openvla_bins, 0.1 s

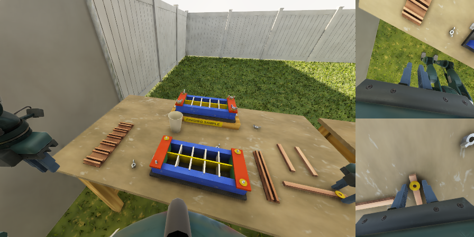R 632 290 457, -1 78 62, -24 60 -76, 38. L -369 139 339, 0 79 61, 100 1 0, 17. Base. Head 0 38. Camera 533, 0 -79 -62

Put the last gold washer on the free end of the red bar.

128 128 128 128 128 128 0 128 128 128 128 128 128 40 128 128 128 128 128
